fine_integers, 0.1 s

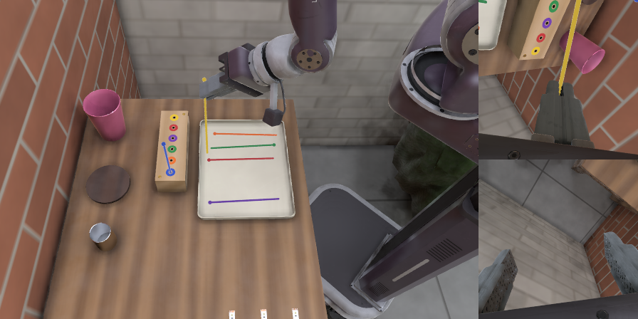R 413 15 247, 0 0 -100, 0 100 0, 94. L 387 330 181, 65 37 -67, 31 67 67, 3. Camera 45 654 695, 33 -42 -85, -73 -68 5
41300,1497,24688,3,-31404,23,9400,38748,32975,18068,7382,23366,7992,258

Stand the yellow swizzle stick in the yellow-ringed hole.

41288,1504,24685,2,-31409,10,9400,40284,33100,18735,4493,22656,8291,21
